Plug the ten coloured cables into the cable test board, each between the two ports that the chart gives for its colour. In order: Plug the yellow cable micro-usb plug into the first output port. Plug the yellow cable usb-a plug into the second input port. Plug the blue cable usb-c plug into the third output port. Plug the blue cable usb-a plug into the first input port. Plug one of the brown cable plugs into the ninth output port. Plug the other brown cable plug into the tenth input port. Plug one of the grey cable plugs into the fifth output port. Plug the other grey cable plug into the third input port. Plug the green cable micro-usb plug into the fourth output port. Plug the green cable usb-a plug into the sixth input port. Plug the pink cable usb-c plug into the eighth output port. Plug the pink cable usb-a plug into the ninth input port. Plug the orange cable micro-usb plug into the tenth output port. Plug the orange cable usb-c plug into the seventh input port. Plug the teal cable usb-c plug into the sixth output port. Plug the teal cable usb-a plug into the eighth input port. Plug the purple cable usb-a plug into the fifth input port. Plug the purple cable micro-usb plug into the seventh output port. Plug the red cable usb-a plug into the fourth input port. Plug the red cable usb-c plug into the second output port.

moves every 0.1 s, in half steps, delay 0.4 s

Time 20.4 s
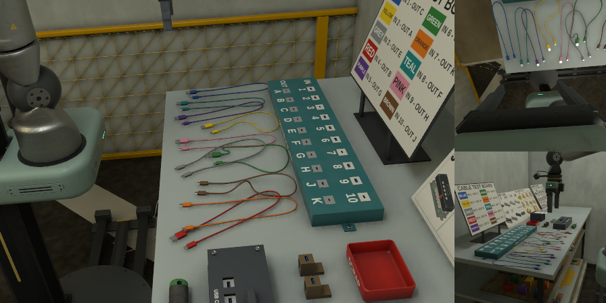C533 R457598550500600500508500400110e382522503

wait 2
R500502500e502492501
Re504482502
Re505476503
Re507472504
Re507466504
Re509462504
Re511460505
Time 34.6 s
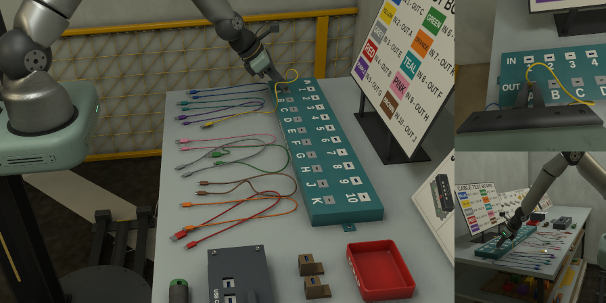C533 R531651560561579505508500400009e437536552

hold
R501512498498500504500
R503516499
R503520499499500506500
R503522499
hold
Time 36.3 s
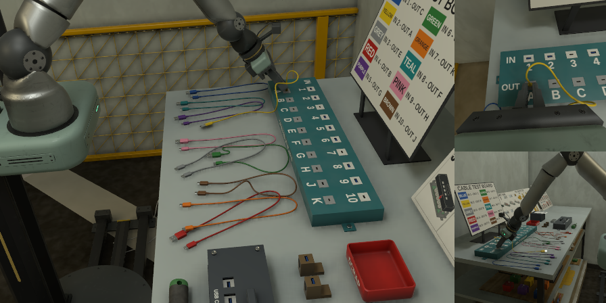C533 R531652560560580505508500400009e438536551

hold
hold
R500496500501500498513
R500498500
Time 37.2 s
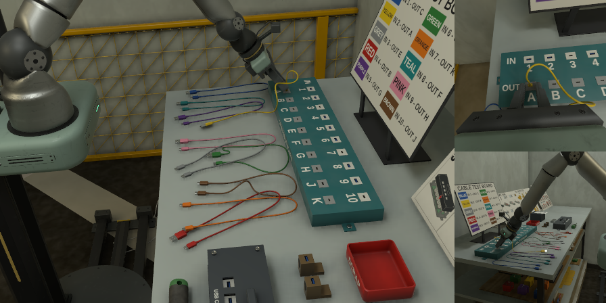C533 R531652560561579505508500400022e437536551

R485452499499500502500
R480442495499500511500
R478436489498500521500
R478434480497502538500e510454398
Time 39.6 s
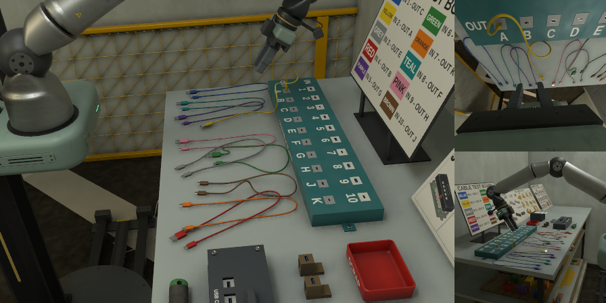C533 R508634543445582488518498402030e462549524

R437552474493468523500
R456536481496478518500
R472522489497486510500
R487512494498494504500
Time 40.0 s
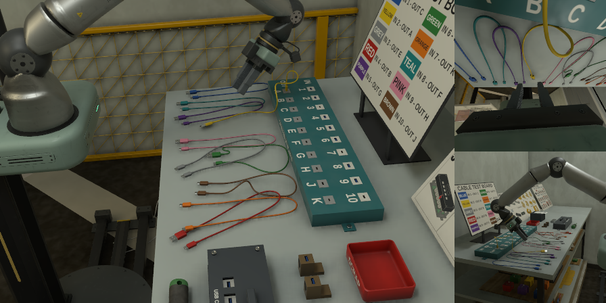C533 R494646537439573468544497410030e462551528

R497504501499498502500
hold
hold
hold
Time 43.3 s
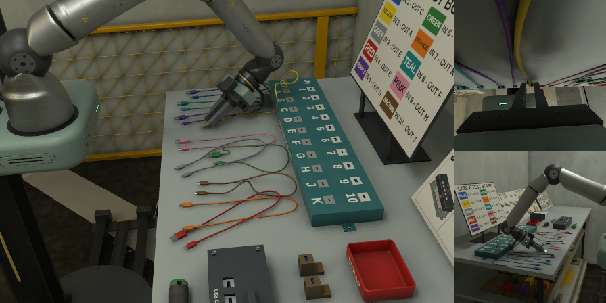C533 R478660528428557460548500412016e465558528

hold
hold
hold
R499510502501500498492
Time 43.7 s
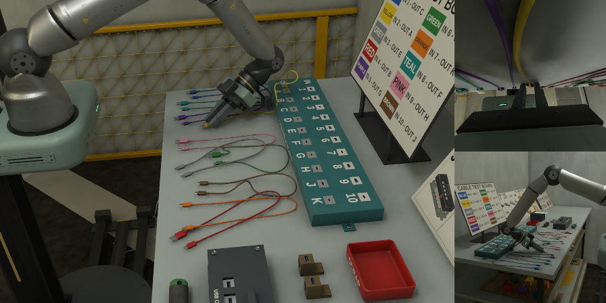C533 R478661528428557460548500412016e466559528

R499510502501500498492
R499510502501500498492
hold
hold
hold
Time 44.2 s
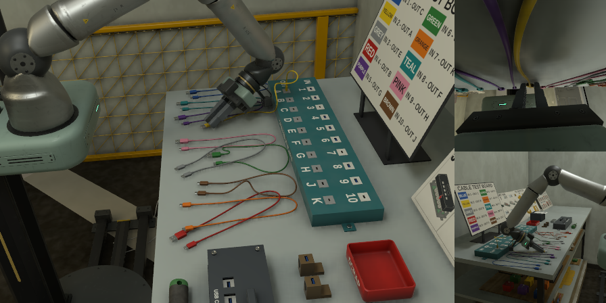C533 R478661528428556460548500413015e466559529

hold
R499502502
R500494500
R496480494
R493472483500498500500
R490480475500494500500
R489494472500494500500
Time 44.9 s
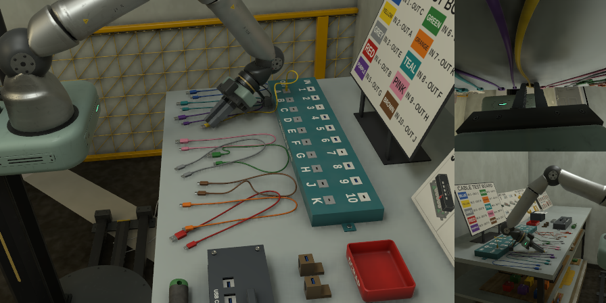C533 R478660528428557460548500413015e466558529

R493508479500496500500
R496518489
R499518497
R500514500
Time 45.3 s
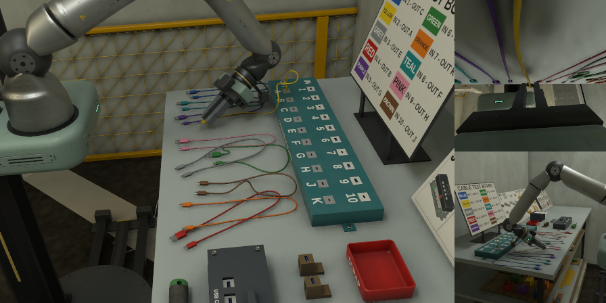C533 R476656524430557458551500414015e464553527

R500508500
hold
hold
R500500500500500500515
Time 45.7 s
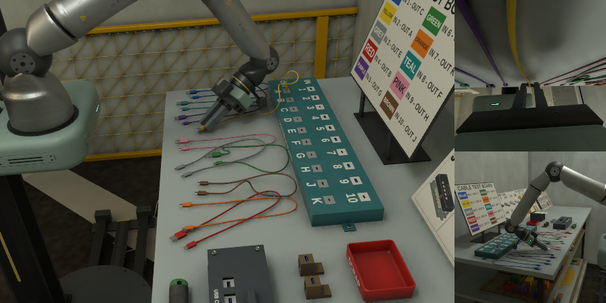C533 R475660522430557458552500414015e465555527

hold
hold
hold
hold
hold
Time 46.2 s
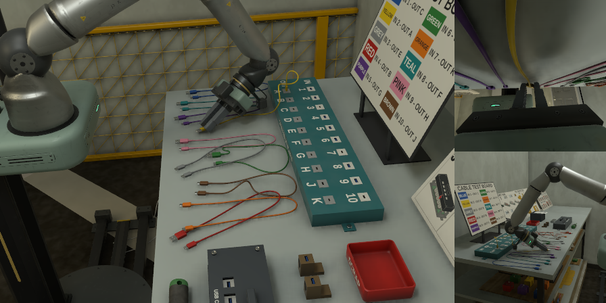C533 R475660522430557458552500414030e465555527

hold
R502492501
R505482503501500498500
R521476512504500495500
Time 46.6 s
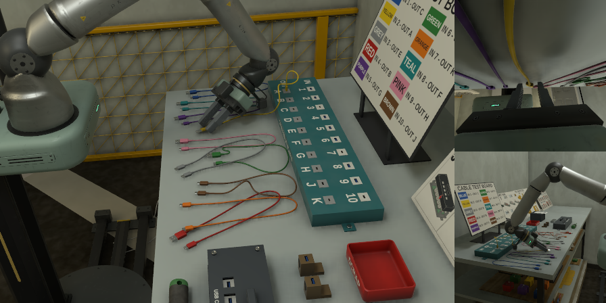C533 R475660522430557458552500414030e465555527

R536472522506500492500
R540478524504500491500
R534486521504500491500
R521494512
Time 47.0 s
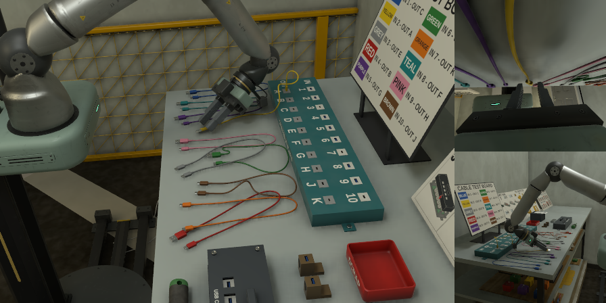C533 R478657523431559458552500414030e464553526

hold
hold
hold
hold
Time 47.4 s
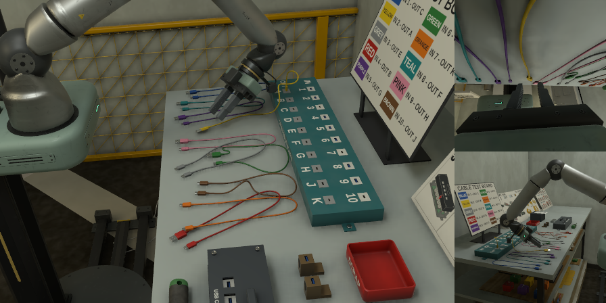C533 R484653528434564460552500414030e463552527

hold
hold
hold
hold
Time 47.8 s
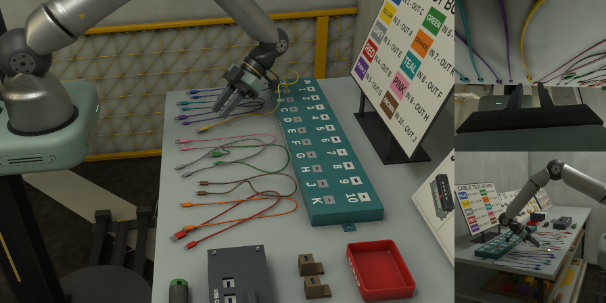C533 R485653528434564460552500414030e463552527

hold
hold
hold
hold
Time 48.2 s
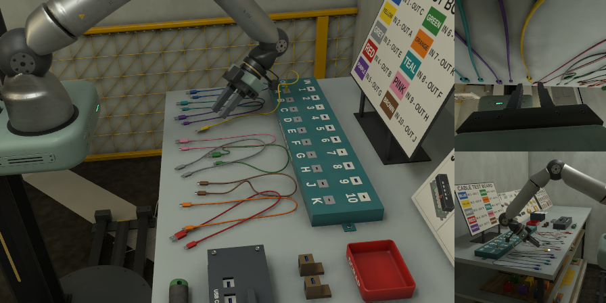C533 R485653528434564460552500414030e463552527

hold
hold
hold
hold
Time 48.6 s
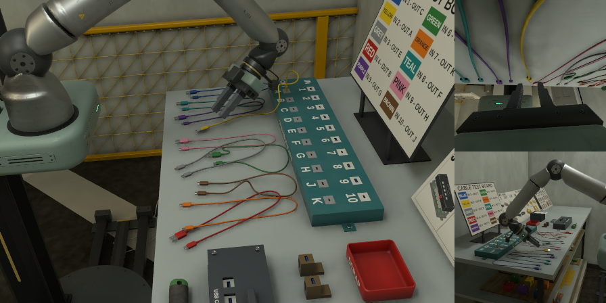C533 R485653528434564460552500414030e463552527

hold
hold
hold
hold
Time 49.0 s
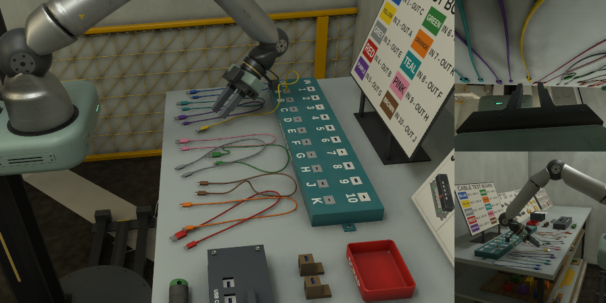C533 R485653528434564460552500414030e463552527

hold
hold
hold
hold
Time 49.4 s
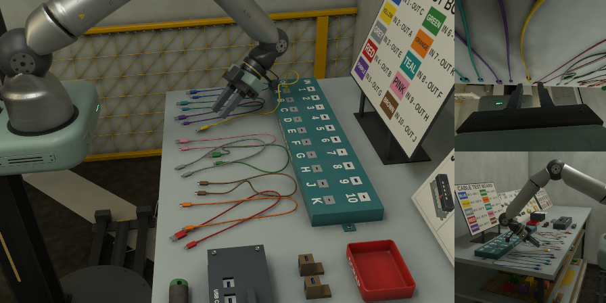C533 R485653528434564460552500414030e463552527

hold
hold
hold
hold
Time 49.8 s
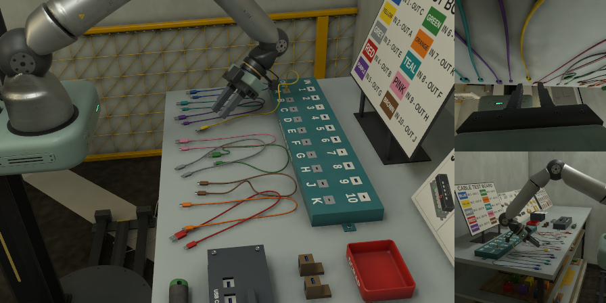C533 R485653528434564460552500414030e463552527

hold
hold
hold
hold
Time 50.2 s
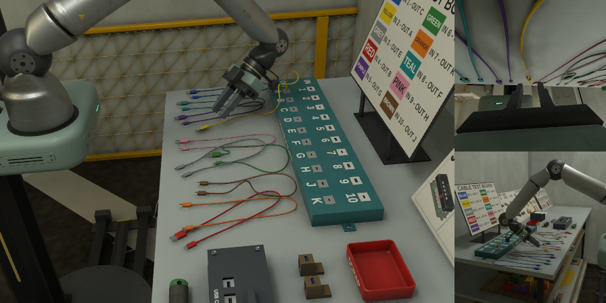C533 R485653528434564460552500414030e463552527

hold
hold
hold
hold
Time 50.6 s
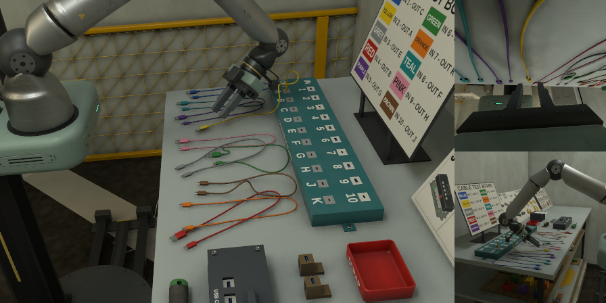C533 R485653528434564460552500414030e463552527

hold
hold
R489504495499500502497
R477508489497500505500
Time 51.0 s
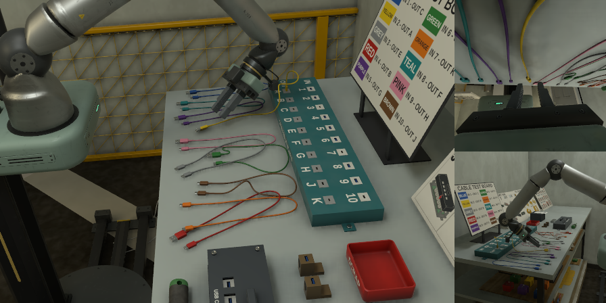C533 R485653528434564460552500414030e463552527

R464512482496500509500
R457516479495500511500
R468518484495500506500
R482520491496500503500
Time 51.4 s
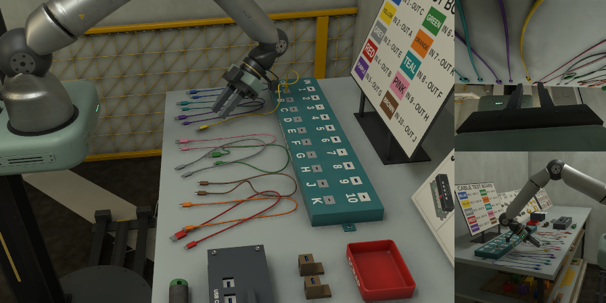C533 R483654527434563460552500414027e463552527

R492516498499500502500
R498510499
hold
R500502500
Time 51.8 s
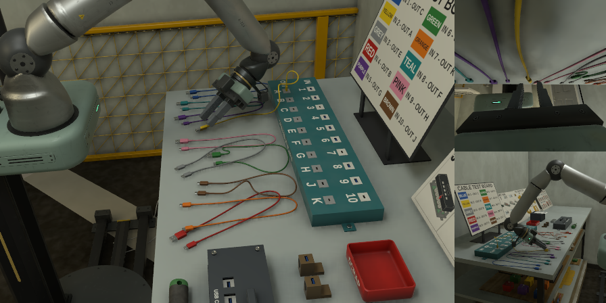C533 R475658523430558458552500414027e464554527

hold
hold
hold
R500500500500500500497
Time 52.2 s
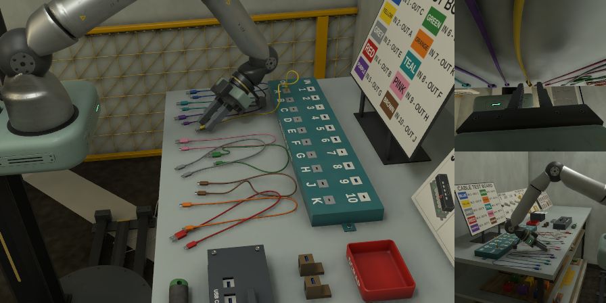C533 R475659523430558458552500414027e464554527

R502500501500500500496
R502500501500500500497
R500500500
R500500500500500500497
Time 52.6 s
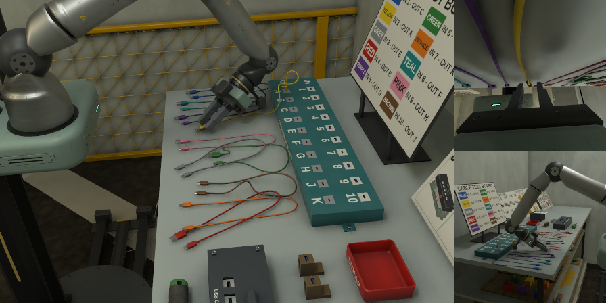C533 R475659523430558458552500414026e464554527

R500500500
R500500500500500500497
hold
R500500500500500500497
